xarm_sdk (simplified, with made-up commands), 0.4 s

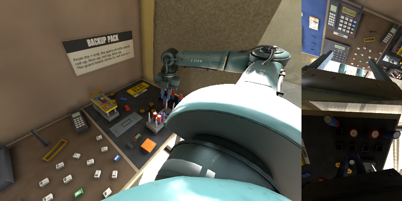R 315 -506 61, 1 0 -100, -99 -17 -1, 22. L 467 105 283, 0 0 -100, 0 -100 0, 110. Base. Head -53 39. Camera 81 -68 438, 47 -62 -63, -80 -61 0
right.set_servo_cartesian([315.3, -506.4, 61.2, -179.6, 0.0, -80.3])
right.set_gripper_position(170)
left.set_servo_cartesian([467.0, 104.6, 283.0, 180.0, 0.0, 0.1])
left.set_gripper_position(850)
base.move(0.0, 0.0, 0.0)
head.move(-52.8, 39.3)

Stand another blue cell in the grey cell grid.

right.set_servo_cartesian([315.2, -506.4, 66.2, -179.6, 0.0, -80.3])
right.set_gripper_position(68)
base.move(-0.2, 0.0, 0.0)
